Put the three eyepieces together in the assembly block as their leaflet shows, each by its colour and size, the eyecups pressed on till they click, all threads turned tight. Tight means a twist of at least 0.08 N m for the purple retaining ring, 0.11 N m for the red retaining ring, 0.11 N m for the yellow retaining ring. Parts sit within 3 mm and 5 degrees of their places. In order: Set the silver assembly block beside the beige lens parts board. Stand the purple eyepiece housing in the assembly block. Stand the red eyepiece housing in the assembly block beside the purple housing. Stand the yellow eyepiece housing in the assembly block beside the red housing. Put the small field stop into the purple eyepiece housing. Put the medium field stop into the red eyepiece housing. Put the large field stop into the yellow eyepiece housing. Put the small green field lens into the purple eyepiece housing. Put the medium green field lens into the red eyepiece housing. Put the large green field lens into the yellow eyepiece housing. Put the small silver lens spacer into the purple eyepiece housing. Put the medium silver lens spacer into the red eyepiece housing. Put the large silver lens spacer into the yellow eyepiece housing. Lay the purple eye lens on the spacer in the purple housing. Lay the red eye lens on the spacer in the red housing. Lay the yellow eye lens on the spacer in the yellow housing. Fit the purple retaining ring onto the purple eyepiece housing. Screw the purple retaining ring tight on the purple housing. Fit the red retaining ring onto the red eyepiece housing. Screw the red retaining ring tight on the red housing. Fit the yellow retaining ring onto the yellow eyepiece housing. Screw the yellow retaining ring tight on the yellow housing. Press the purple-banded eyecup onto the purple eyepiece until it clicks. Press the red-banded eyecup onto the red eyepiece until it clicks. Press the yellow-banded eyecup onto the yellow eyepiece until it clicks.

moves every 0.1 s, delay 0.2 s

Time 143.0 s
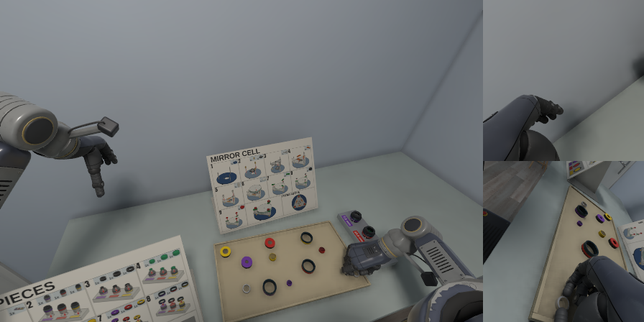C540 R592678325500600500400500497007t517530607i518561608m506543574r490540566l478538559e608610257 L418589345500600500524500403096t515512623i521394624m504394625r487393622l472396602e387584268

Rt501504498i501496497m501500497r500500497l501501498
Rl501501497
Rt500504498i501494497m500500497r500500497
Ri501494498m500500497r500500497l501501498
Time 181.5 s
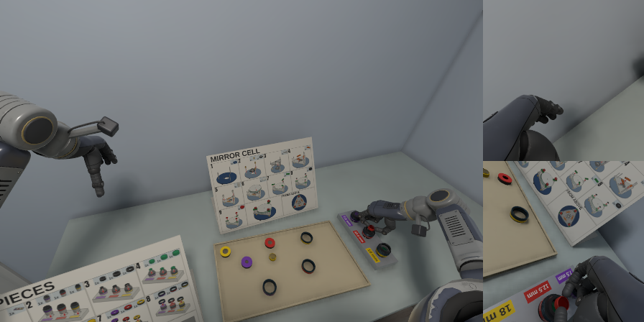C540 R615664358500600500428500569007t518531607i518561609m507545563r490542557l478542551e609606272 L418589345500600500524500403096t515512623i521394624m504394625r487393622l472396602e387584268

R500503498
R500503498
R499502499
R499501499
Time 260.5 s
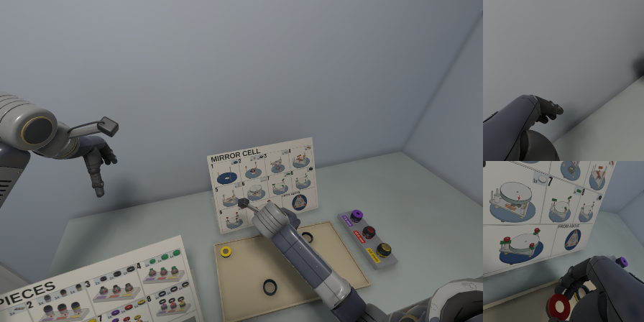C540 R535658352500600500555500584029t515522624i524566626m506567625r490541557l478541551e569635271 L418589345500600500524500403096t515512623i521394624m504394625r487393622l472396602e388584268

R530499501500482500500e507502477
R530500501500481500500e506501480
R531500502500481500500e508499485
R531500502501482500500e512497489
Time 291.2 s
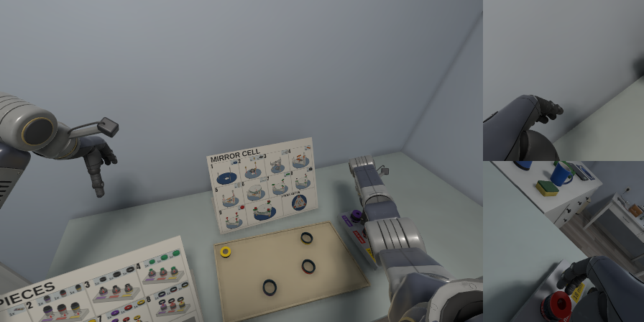C540 R615664358500600500545500411043t515518624i524576625m507576626r490540565l478539557e580603309 L418589345500600500524500403096t515512623i521394624m504394625r487393622l472396602e387584267

R499499497500462500500l500500502
R499499498500456500500e513529460
R499500499500451500500
R499500499500449500500
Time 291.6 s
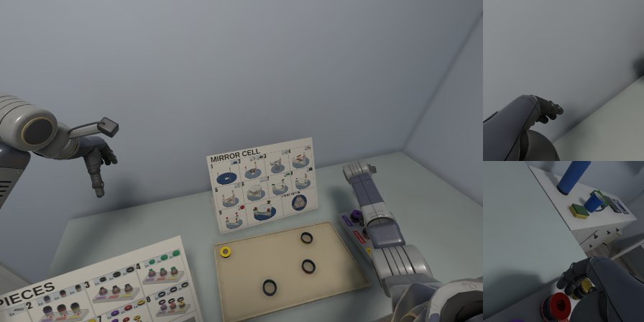C540 R615664358500600500585500447043t515518624i524576625m507576626r490540566l479539559e585616294 L418589345500600500524500403096t515512623i521394624m504394625r487393622l472396602e387584267

R499499500500449500500e509518453
R499499500500449501500
R499499499500448501500e506511456
R499499499501448500500
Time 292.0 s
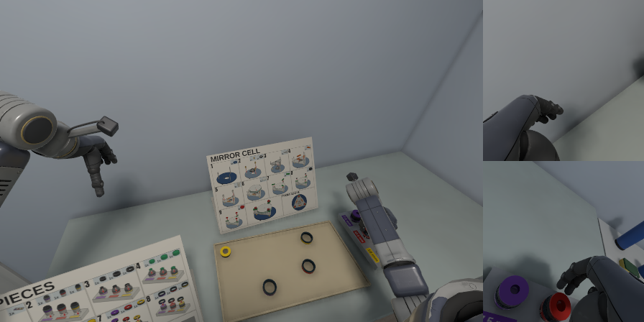C540 R615664358500600500598500522043t515518624i524576625m507576626r490540566l479539559e589625274 L418589345500600500524500403096t515512623i521394624m504394625r487393622l472396602e387584268

R500499499501449500500e509500466
R500499499500450500500
R501499499500451500500
R501500499500453501500
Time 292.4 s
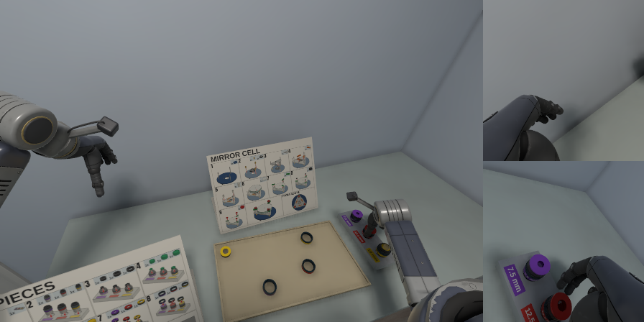C540 R614664358500600500554500584043t515518624i524576625m507576626r490540566l479539559e593625259 L418589345500600500524500403096t515512623i521394624m504394625r487393622l472396602e387584268

R501500498500453501500
R501499499500453501500
R502498499500454501500
R501498500500452501500
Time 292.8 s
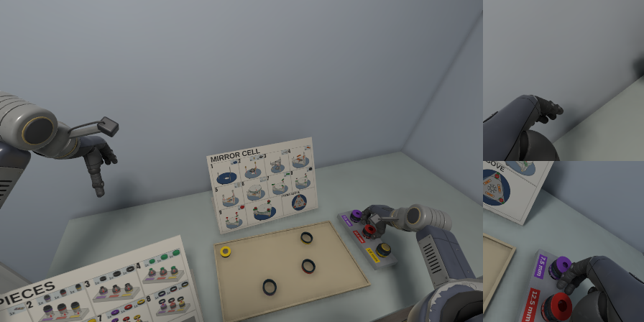C540 R614665358500600499485501599043t515518624i524576625m507576626r490540566l479539559e602617258 L418589345500600500524500403096t515512623i521394624m504394625r487393622l472396602e387584268

R500499500500450501500
R500498500501451501500e509469549
R499498499501454501500
R499497499501463500500
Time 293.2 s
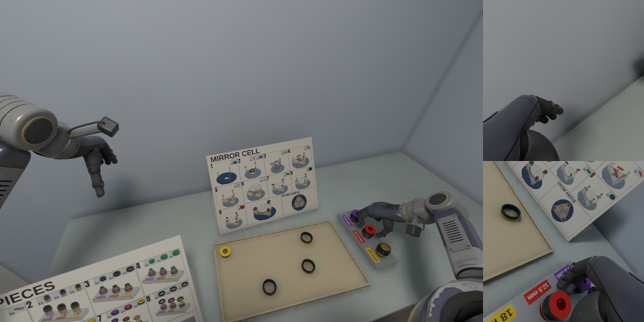C540 R614665358500600499423500564043t515518624i524576625m507576626r490540566l479539559e608606275 L418589345500600500524500403096t515512623i521394624m504394625r487393622l472396602e387584268

R499498499501481500500
hold
hold
hold
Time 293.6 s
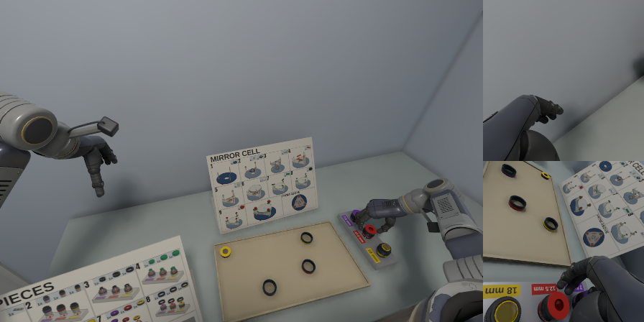C540 R615664358499600500406500534043t515518624i524576625m507576626r490540566l479539559e607599286 L418589345500600500524500403096t515512623i521394624m504394625r487393622l472396602e387584267

hold
R499499499t500502500i500497500m500497500
Rt500504500i500495500m500494500
R499499499500499500500t500504500i500495500
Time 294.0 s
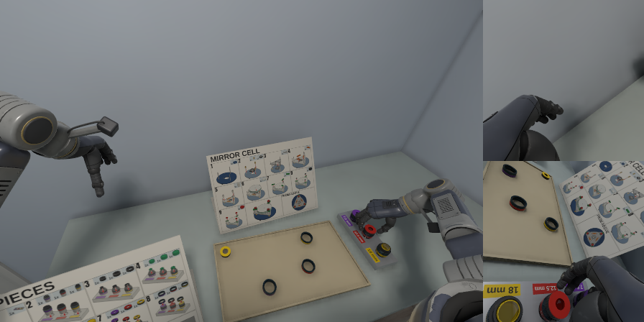C540 R614664358500600500406500535042t515518624i524576625m507575626r490540566l479539559e606599286 L418589345500600500524500403096t515512623i521394624m504394625r487393622l472396602e387584268

Rt500504500i500495500m500494500
Rt500504500i500495500m500494500
Rt500499500i500495500m500494500
Rt500502500i500499500m500498499
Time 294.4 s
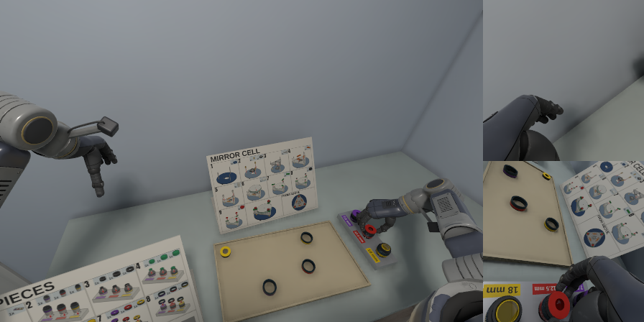C540 R614664358500600500406500534032t515522624i524570626m507569626r490540566l479539559e606599287 L418589345500600500524500403096t515512623i521394624m504394625r487393622l472396602e387584268

Rt501509498i499497499m499496498r500500499l500500499
Rt502517496i499495498m499495497r500500497l501500497
Rt502519496i499493498m499492497
Rt501518496i499491498m500491497r500500497
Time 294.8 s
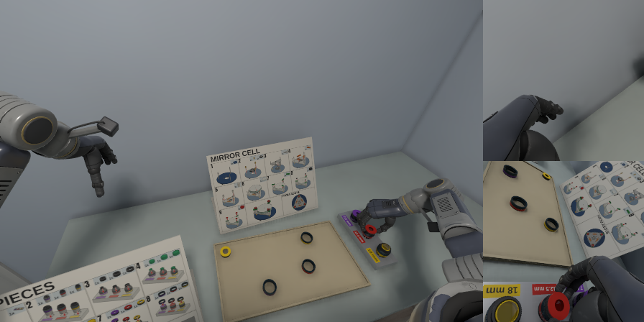C540 R614664358500600500406500534030t515522624i524569625m506567625r490540565l479539558e606599287 L418589345500600500524500403096t515512623i521394624m504394625r487393622l472396602e387584268

R499500499t501517496r500500497l501500498
R499501499500502500500l500500498
R499502498500515499500r500500497l500500498
R500502498500532499500r500500497l500500498
R500501498500543500500e503526450
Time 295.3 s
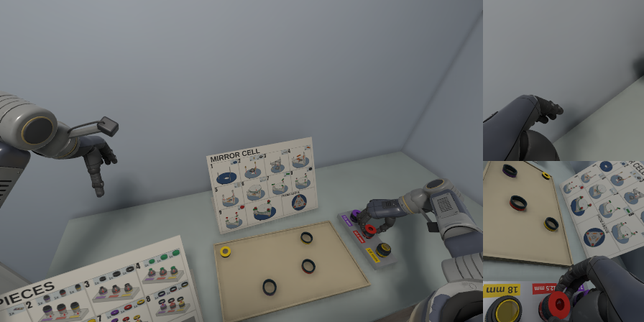C540 R615664358500600500407500537029t515523624i524568625m506567625r490540561l479539555e607601283 L418589345500600500524500403096t515512623i521394624m504394625r487393622l472396602e387584268

R500501498500548500500t501517496r500501497l500501498
R499502498500549500500
R498501499500547500500
R498501499500546500500r499501499l500501499
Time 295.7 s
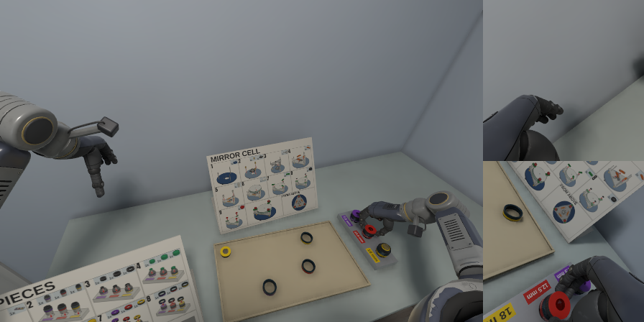C540 R615665358500600499448501586029t514523624i524568625m506567625r490540558l479540553e606612263 L418589345500600500524500403096t515512623i521394624m504394625r487393622l472396602e387584268

R498501499501546500500
R499501499501546500500
R499501499500547500500t503517496r500502499l500501499e480518505
R498501500500548500500
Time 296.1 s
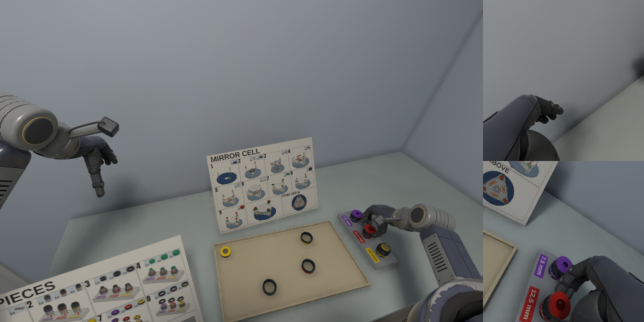C540 R615665358500600500515500599029t513523624i524568625m506567625r490541557l478541552e598621256 L418589345500600500524500403096t515512623i521394624m504394625r487393622l472396602e387584268

R498501500500549499500
R499501499500550499500e488504531
R499501499500550500500
R499501500500550500500
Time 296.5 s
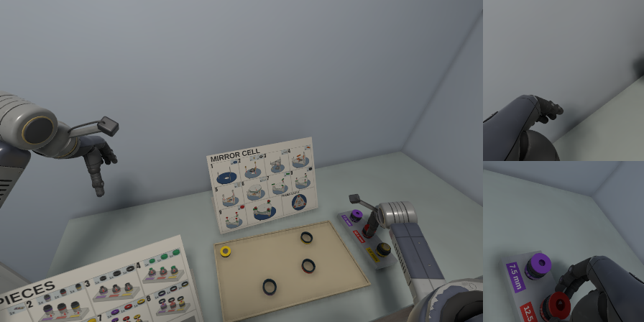C540 R615664358500600500577500564029t514523624i524568625m506568625r490543556l478542551e591626264 L418589345500600500524500403096t515512623i521394624m504394625r487393622l472396602e387584268

R499501500499550500500e494486548
R499501500499551499500
R499501500500551499500
R499500499500550500500
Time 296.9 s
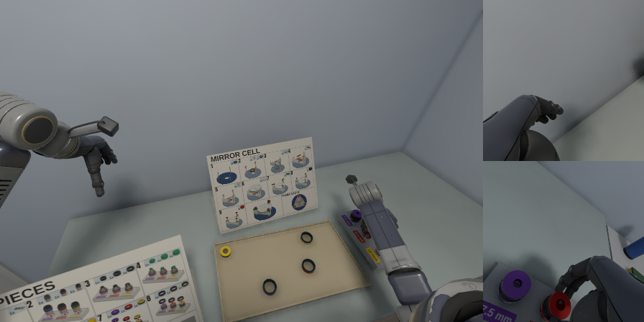C540 R615664358500600500600500494029t514523624i524568625m506567625r490543556l478542551e588621284 L418589345500600500524500403096t515512623i521394624m504394625r487393622l472396602e387584268

R500500499500548500500
R500501500500545500500
R498500500500530500500t504517496
R498500500500512500500
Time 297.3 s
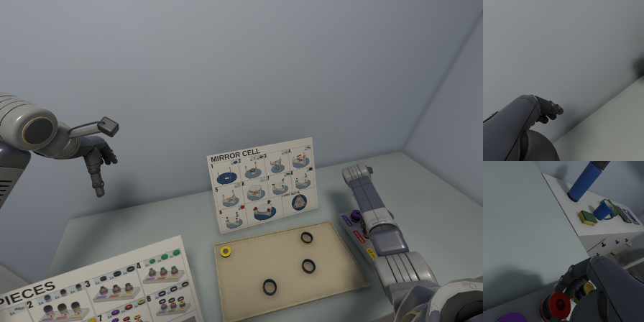C540 R615665358500600500570500429029t513523624i524568625m506568625r490543556l478542551e582610302 L418589345500600500524500403096t515512623i521394624m504394625r487393622l472396602e387584268

hold
hold
Rt503514497i499493498m500492497
R500499500t501506499i499497499m500497499
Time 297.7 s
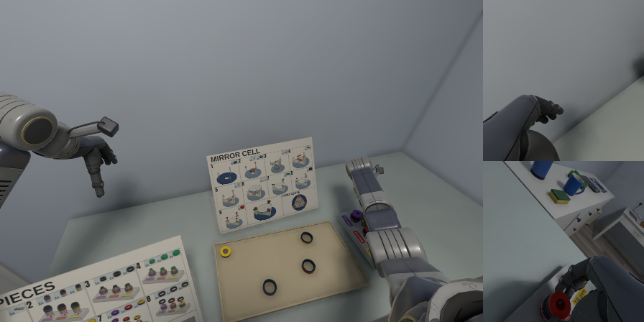C540 R615665358500600499556499417029t514523624i524568625m506568625r490543556l478542551e581607306 L418589345500600500524500403096t515512623i521394624m504394625r487393622l472396602e387584268

R500498500t500499500i500501500m500501500
R500497500501497500500t500498500i500502500m500502500
R501497500501481500500t500497500i500503500m500503500e508512484
R501498499500464500500t500496500i500503500m500503500
R499499498500455500500t500496500i500505500m500506499r500499504l500499503
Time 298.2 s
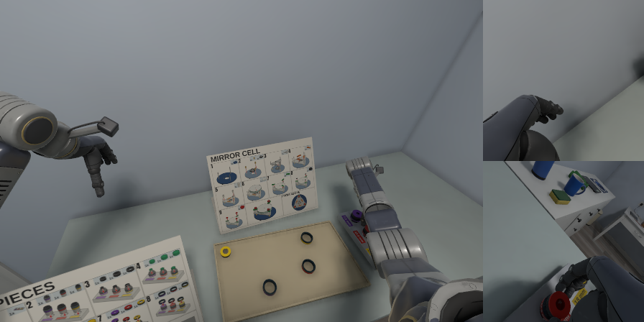C540 R615664358500600500561500420034t514522624i524570625m506571626r490543556l478542551e583610302 L418589345500600500524500403096t515512623i521394624m504394625r487393622l472396602e387584267

R499500498500451500500t501498500
R499500499500450500500t501499500m500503500r500498507l501498506e513521455
R499499499500450501500l500499503
R499499499500450501500r500501503l500500503
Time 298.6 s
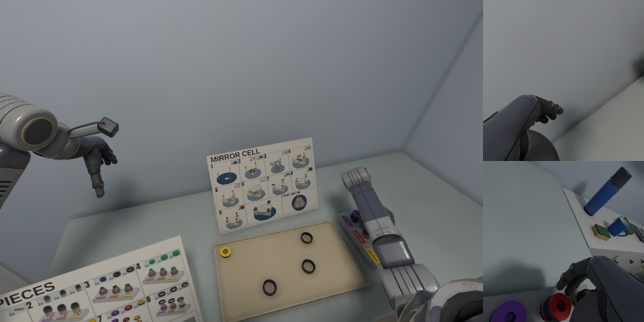C540 R615664358500600500597500478042t514518624i524575625m506576625r490542559l478541553e588621283 L418589345500600500524500403096t515512623i521394624m504394625r487393622l472396602e387584267

R499499499500450500500r500500502l500500502e506509458
R499499499500450500500r500500502
R499499499501450500500e510499467
R500499499501451500500l501500501
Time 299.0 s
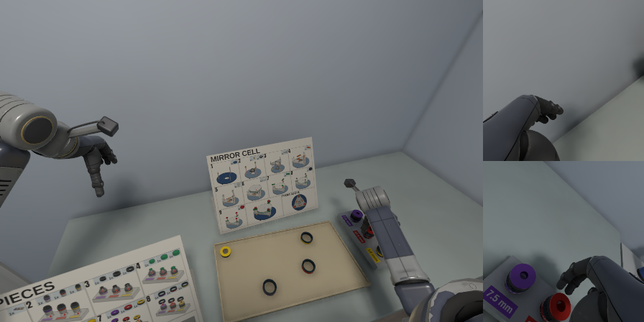C540 R615664358500600499586500551043t515518624i524576625m506576625r490541564l478540557e591626264 L418589345500600500524500403096t515512623i521394624m504394625r487393622l472396602e387584268

R501499499500452500500r500499501
R501500499500453501500
R502500499500454501500l500499501
R502499499500465501500e520481505
